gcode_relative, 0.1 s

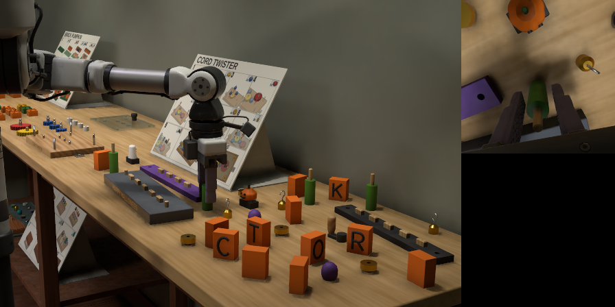R 474 356 33, 0 0 -100, 56 -83 0, 33. Base. Camera 850 -920 434, -24 94 -23, 97 25 0

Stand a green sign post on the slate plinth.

G91 G1 X0.0 Y0.0 Z0.0 A0.0 B0.0 C0.0 S0.5
